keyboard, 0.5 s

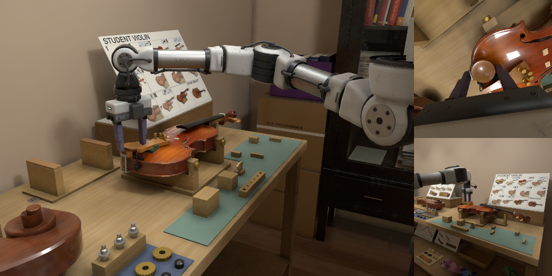R -201 342 946, 0 100 0, 72 0 69, 58. Base. Camera 464, 0 33 95, 100 0 0

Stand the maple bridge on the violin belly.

> d40 r59 w12 e12 x34
